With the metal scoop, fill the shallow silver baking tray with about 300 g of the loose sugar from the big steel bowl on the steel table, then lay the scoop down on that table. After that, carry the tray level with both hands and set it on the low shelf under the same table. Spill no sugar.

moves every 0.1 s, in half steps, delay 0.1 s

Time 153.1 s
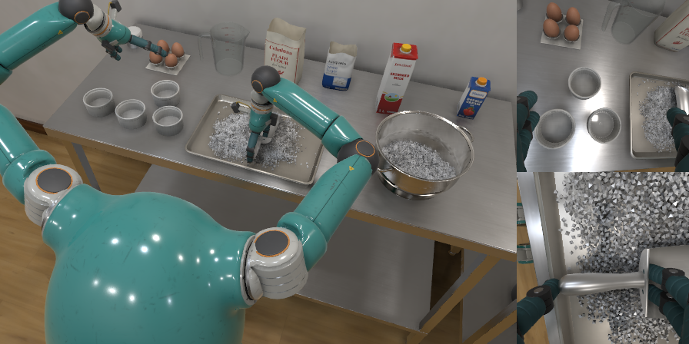C551 R505727460492600498533505594083t500449645i512549647m488549647e559682408 L422678500536582545592476469126t500575645i512426647m488426647e343658437

R553500482
R555500481
R553498482
R551498483
R549496483
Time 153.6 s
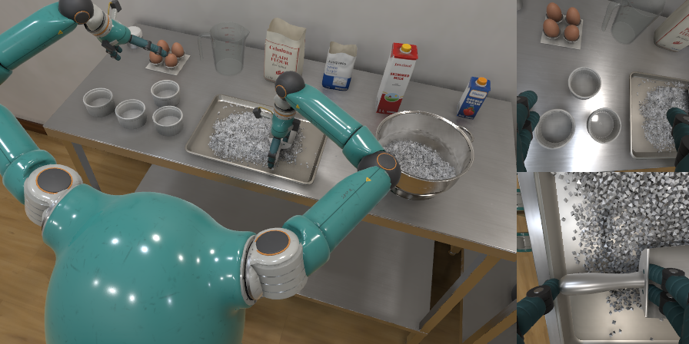C551 R519727455492600498534505594083t500449645i512549647m488549647e569682399 L422678500536582545592476469126t500575645i512426647m488426647e343658437

R546490487
R535488490
R521488495
R510494499
hold
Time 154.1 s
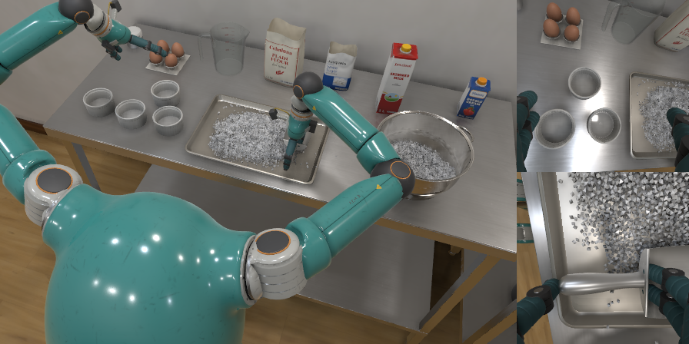C551 R528725452492600497534505594083t500449645i512549647m488549647e574681393 L422678500536582545592476469126t500575645i512426647m488426647e343658437

hold
R500498500
R500498500
hold
hold
R508488504 L509504495
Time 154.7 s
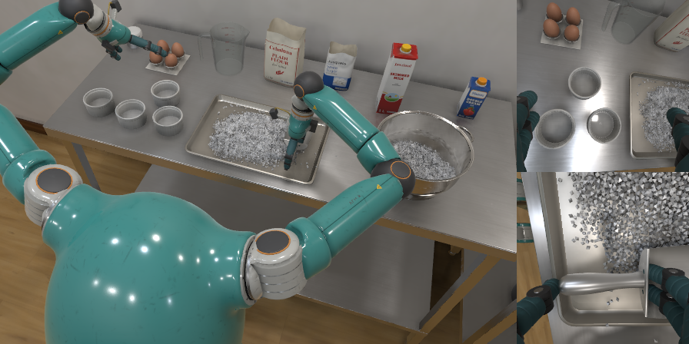C551 R529725452492600497534505594083t500449645i512549647m488549647e574680393 L422678500536582545592476469126t500575645i512426647m488426647e343658437

R518476509 L521508487503500501500
R534466520 L538514476507502502500
R553462533500502500500 L554520467511504502500
R572468545502506499500 L570526457513504502500
R586482553502508499500 L578530450514504504500
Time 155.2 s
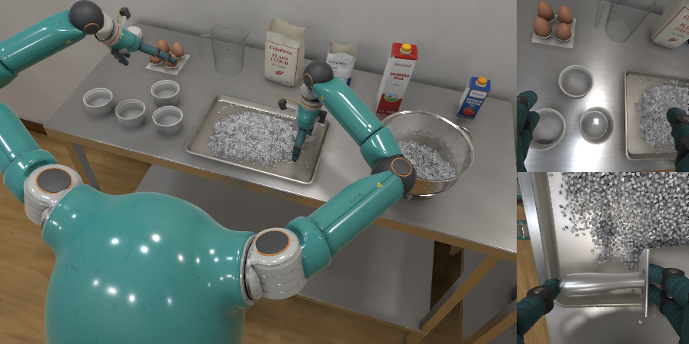C551 R536718456491600497534505594083t500449645i512549647m488549647e574677393 L430681495536580548592479467126t500575645i512426647m488426647e345659439

R592494560499510498500 L585532446516506503500
R590500560499510498500 L586532448516506503500
R583512552501508497500 L584534448516504503500e569508546
R575522542501506497500 L586532448516504503500e577502546
R563532531 L585532446516506503500e591510545
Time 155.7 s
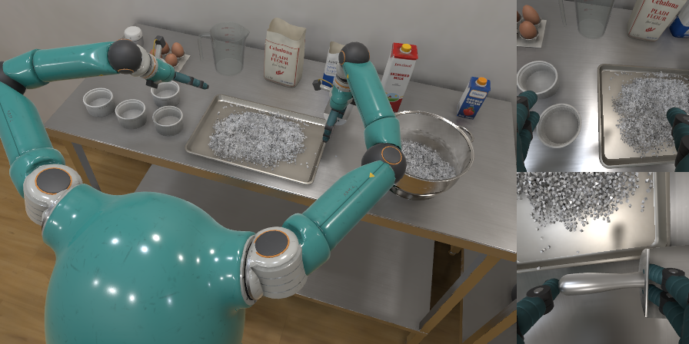C551 R559717471491600498542506591083t500449645i512549647m488549647e569675399 L452689482536574558591487460126t500575645i512426647m488426647e359662450

R549536521 L585532446516506503500e599512543
R534532514 L584532448516506503500
R522522507 L582532449516506503500
L573528454516504503500
R503502501 L561522461513504502500
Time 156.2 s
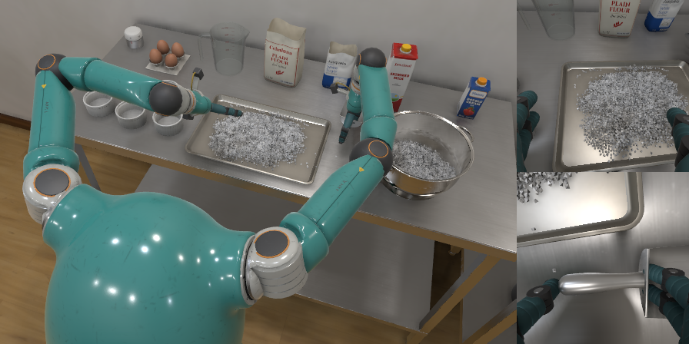C551 R571724476491600498543506590083t500449645i512549647m488549647e564677404 L475697468537565566589496454126t500575645i512426647m488426647e386665460

L544516473509502501500
L526512483504502501500
L512504492
hold
L500500500
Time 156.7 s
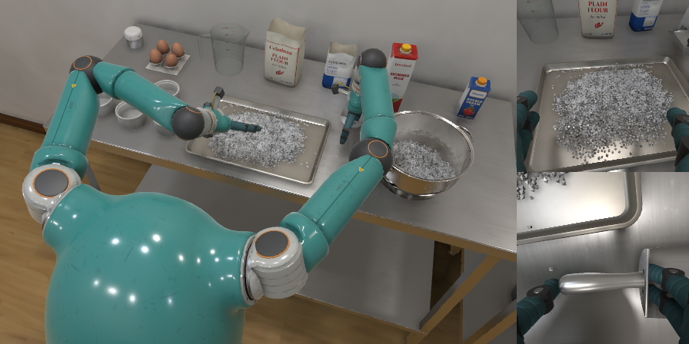C551 R572725476491600498543505590083t500449645i512549647m488549647e564677404 L486701461538561570588500452126t500575645i512426647m488426647e402667461

hold
L498500501
R500504500 L487500504
R498510501 L473500509
R498518501 L455500515
R498520501 L445500519
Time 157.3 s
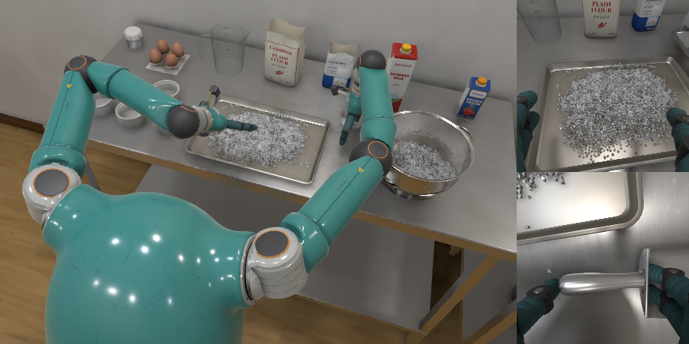C551 R571726476491600498543505590083t500449645i512549647m488549647e564678404 L482701462538561570588500452126t500575645i512426647m488426647e399667461

R500518500 L451500517
R500512500 L466500512
R502506499 L483502506
hold
hold
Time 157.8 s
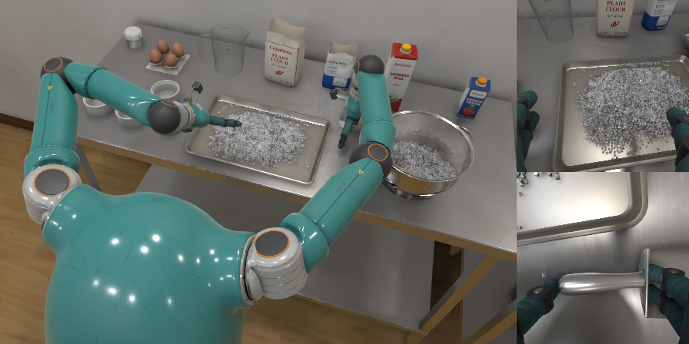C551 R571730476492600499543505590083t500449645i512549647m488549647e564679404 L473701465538561570588500452126t500575645i512426647m488426647e385667460

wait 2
R500504500t500529497i500476498m500476498
Rt500510500i500492500m500492500
Rt500499500i500501500m500501500
Rt500498500i500502500m500502500
Rt500498500i500503500m500503500
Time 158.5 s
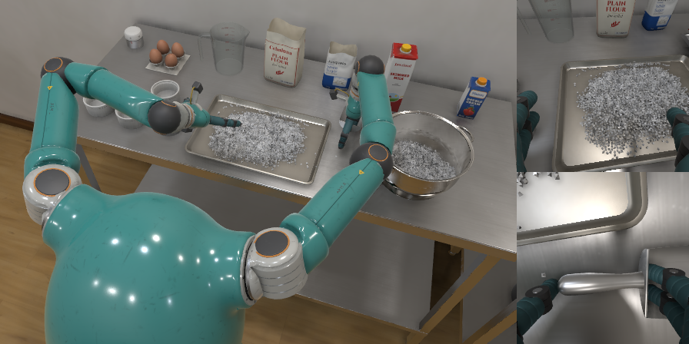C551 R571730476492600499543505590086t500447645i512550647m488550647e565680404 L473701465538561570588500452126t500575645i512426647m488426647e385667460

Rt500497500i500504500m500504500
Rt500491500i500509500m500509500
Rt500493500i500507500m500507500
Rt500497500
hold
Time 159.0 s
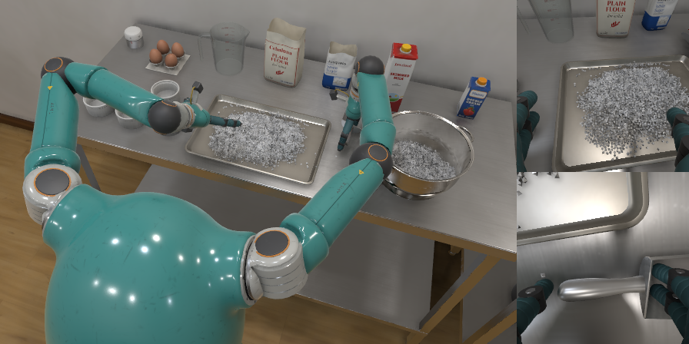C551 R571730476492600498543505590102t500439645i512558647m488558647e564680404 L473701465538561570588500452126t500575645i512426647m488426647e385667460

hold
hold
R500498500 Lt500496500i500504500m500504500
R500490500 L497500505496500501500t500488500i500512500m500512500
R500480500 L495502510491500503500t500488500i500512500m500512500
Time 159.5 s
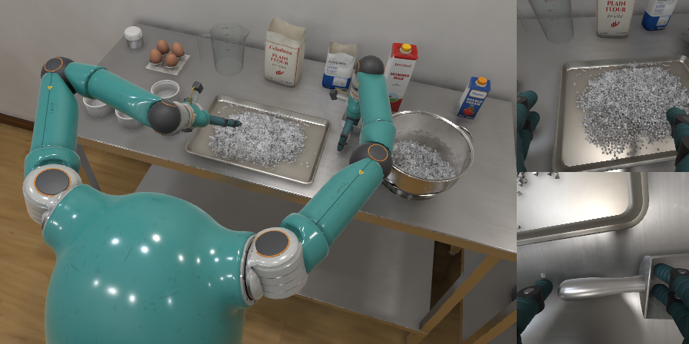C551 R571730476492600498543505590103t500439645i512559647m488559647e564680404 L473701465538561570588500452126t500574646i512427647m488427647e385667460

R500464500500502500500 L492504520482498504500t500490500i500511500m500511500
R498452501500504500500t500507500i500496500m500497500 L488506527475498506500t500493500i500511500m500511500
R495448497500508500500t500515500i500489500m500489500 L486508534469498508500t500495500i500511500m500511500e468488492
R490456495498516501500i500489500m500489500 L485508537465498508500t500495500i500511500m500511500e474492492
R482464491497524503500t500507500i500489500m500489500 L484508539463498508500t500494500i500511500m500511500
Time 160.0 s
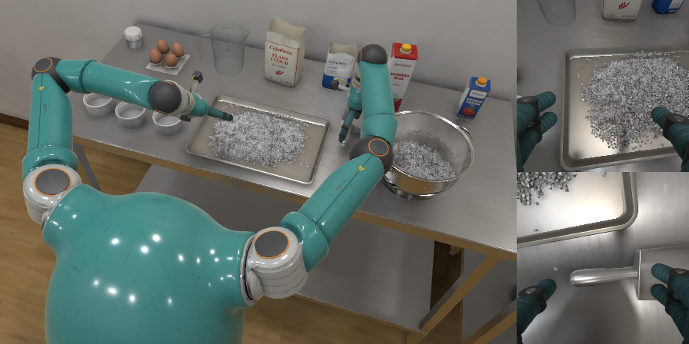C551 R571720476492600499546505589092t500446645i512555647m488556647e564675404 L470703471534574558589496454095t500558646i512446647m488446647e380666459

R475476489497530503500t500503500i500488500m500489500 L484510539463498508500t500492500i500511500m500511500
R474484486497534503500t500502500i500488500m500489500 L484510541465496508500t500491500i500511500m500511500
R474486486499538503500t500505500i500488500m500488500 L484508541465496508500t500491500i500512500m500512500
R474486486497538503500t500507500i500488500m500488500 L484510539465498510500t500491500i500512500m500512500
R472486486497536503500t500509500i500494500m500489500 L484510539465498510500t500491500i500510500m500510500
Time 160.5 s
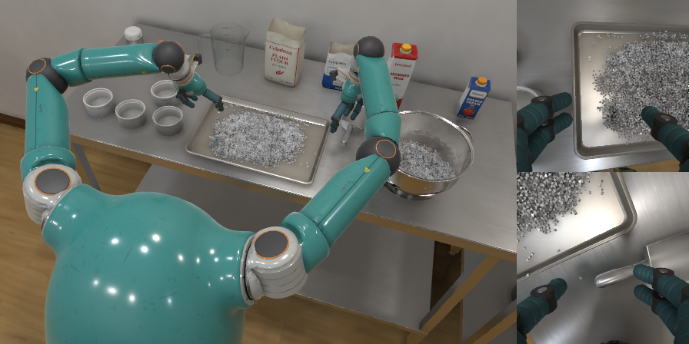C551 R565713473489599499569508572065t500455645i512537647m488538647e567673401 L466706481526592530590488459068t500547646i512463647m488463647e378667459

R472484486497536503500t500511500i500495500m500495500 L486512541465498508500t500491500i500506500m500506500
R472486486497538503500t500512500i500496500m500496500 L486512541467498507500t500489500i500504500m500504500
R472486486497538503500t500507498i500492498m500492498 L491520541473498507500t500495499
R476490485497536503500t500502500i500498500m500498500 L497526541481498506500t500495499i500505499m500505499
R480496484497536503500t500507499i500495499m500494499 L503534539487498504500t500496500i500500499m500500499
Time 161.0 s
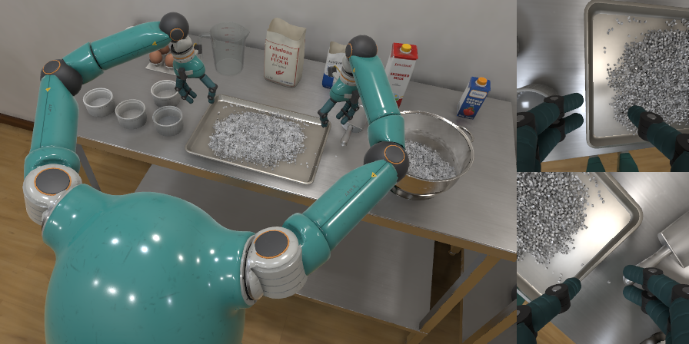C551 R557710469487599501589511544040t500470645i512527647m488527647e570672397 L462710492518598500592483465044t500534646i512473647m488473647e385669461

R482504483497538503500t500517496i500488497m500489497 L506536536t500494499i500503499m500503499
R487510481497538503500t500501500i500501500m500502500 L507530527t500488497i500507498m500507498
R489514479497538503500i500505501 L506520517t500498500i500498500m500498500
R490518478497536503500 L503508508
R491520480497536503500t500496501 L501502502500500500500i500495501m500495501
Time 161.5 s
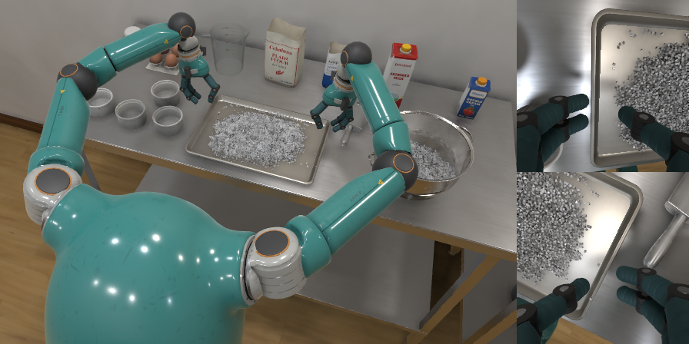C551 R553711464485599503598514511031t500476644i512523646m488523646e574674392 L463718500516598494593483467029t500524644i512478645m488478645e392673462

R491520480497536503500 Lm500498501
R491520480497536503500 L500500500
R492518482497534503500
R493514485499530503500
R494510489499522503500
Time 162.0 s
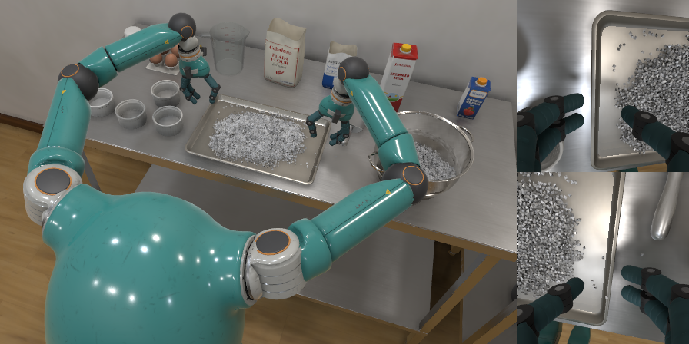C551 R550716459484599505596516478037t500472645i512527646m488527646e579676386 L463718500516598494593483467037t500528645i512473646m488473647e393673462

R497506492499514503500
R499504496
hold
hold
R500512500t500503500i500497500m500497500 L500508500t500498500i500503500m500503500
